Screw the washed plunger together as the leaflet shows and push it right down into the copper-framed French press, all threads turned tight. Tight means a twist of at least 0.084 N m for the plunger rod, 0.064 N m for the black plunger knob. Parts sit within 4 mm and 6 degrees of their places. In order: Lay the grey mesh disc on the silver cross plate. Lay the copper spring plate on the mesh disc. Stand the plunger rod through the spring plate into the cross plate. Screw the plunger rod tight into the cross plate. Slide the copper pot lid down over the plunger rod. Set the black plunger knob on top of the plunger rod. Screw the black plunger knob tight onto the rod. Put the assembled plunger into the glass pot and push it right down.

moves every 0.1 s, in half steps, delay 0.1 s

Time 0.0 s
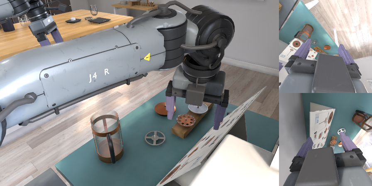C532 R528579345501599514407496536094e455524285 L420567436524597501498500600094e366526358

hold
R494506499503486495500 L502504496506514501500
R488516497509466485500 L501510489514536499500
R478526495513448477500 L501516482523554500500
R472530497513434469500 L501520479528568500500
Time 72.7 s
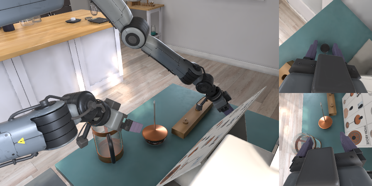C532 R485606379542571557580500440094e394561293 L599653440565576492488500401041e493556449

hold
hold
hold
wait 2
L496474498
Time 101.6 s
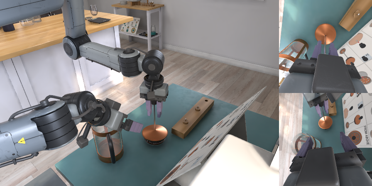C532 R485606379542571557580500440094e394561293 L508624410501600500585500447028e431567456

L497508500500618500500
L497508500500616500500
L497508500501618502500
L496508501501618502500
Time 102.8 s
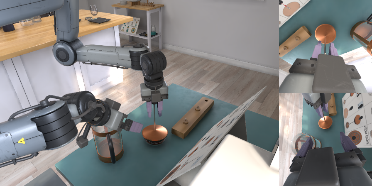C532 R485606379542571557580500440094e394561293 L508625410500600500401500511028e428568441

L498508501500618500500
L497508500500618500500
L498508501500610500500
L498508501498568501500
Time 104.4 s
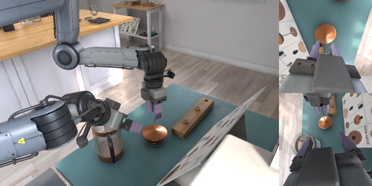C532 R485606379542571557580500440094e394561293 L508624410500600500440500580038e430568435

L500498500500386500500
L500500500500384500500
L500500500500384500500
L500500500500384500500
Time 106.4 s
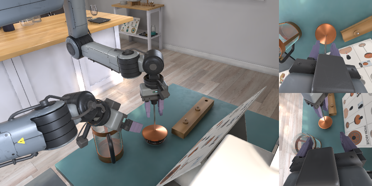C532 R485606379542571557580500440094e394561293 L508624410500600500592500540038e436568459

L500500500502384499500
L500500500502384499500
L501500502500386500500
L500502500500394500478
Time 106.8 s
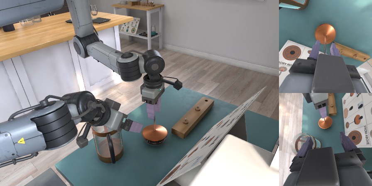C532 R485606379542571557580500440094e394561293 L508624410500600500527500596038e443568461

L499502498500434500500
L500502500500478500500
hold
hold
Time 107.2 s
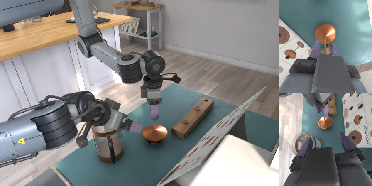C532 R485606379542571557580500440094e394561293 L508625410500600500497500600038e445568461

hold
hold
hold
L500500500500508500500
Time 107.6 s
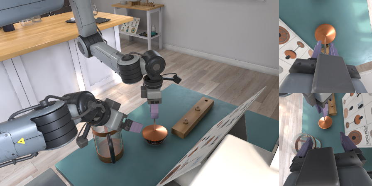C532 R485606379542571557580500440094e394561293 L508625410500600500497500600028e446568461

L500504500500548500500
L500508500500592500500
L498512501500612500500
L497516500501614502500
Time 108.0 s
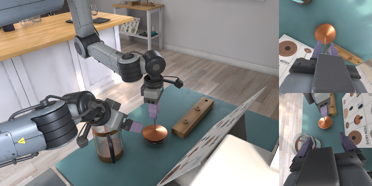C532 R485606379542571557580500440094e394561293 L508625410500600500562500579028e440568459

L496518501501614502500
L496518501500608500500
L494518502500566500500
L494518502501522502500
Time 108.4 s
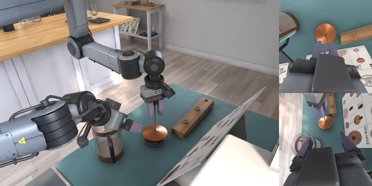C532 R485606379542571557580500440094e394561293 L509625410501600499596499530028e435568458

hold
hold
L493518501501506502500
L493520501501538502500
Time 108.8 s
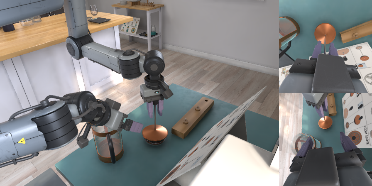C532 R485606379542571557580500440094e394561293 L509625410501600499597500526028e435568457

L494522502501572502500
L494522502501586502500
L491524502501590502500
L491524502501590502500
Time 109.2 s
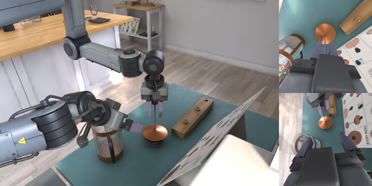C532 R485606379542570557580500440094e394561293 L509625410500600499594499466028e432568456

L491524502501590502500
L491524502501590502500
L491524502501590502500
L491526502501588502500
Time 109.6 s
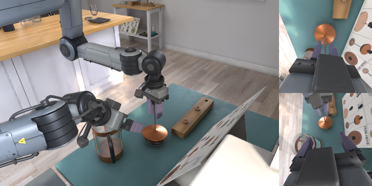C532 R485606379542570557580500440094e394561293 L509625410501600499552499415028e429567454

L491526502501560502500
L488526502502524503500
hold
hold
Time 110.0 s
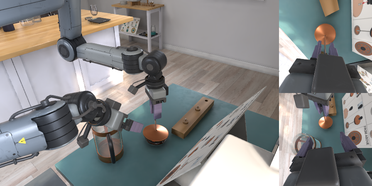C532 R485606379543570557580500440094e394561293 L509625410501600499528499404028e428567452

L488512502
L488500502501500502528
L492498503
L497498502
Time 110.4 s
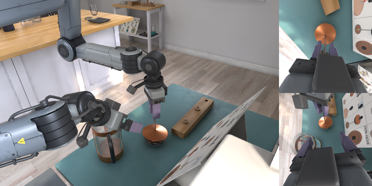C532 R485606379542571557580500440094e394562293 L508625410500600499528499404028e428567453

hold
hold
hold
L500498500500504500500
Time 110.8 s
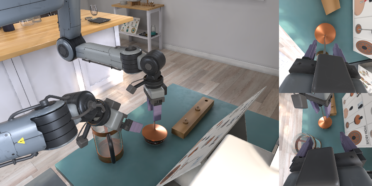C532 R485606379542571557580500440094e394561293 L508624410500600500528500404056e428567453

L502486499499522498500
L502474499499540496494
L502468499494550487500
L504468499488554476500
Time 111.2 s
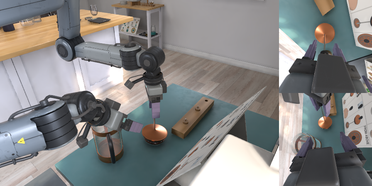C532 R485606379542571557580500440094e394561293 L508619410505600497501497400056e425567453

L505474496484548467500
L506480495482540458500
L506482495482532455500
L506482495481528454500
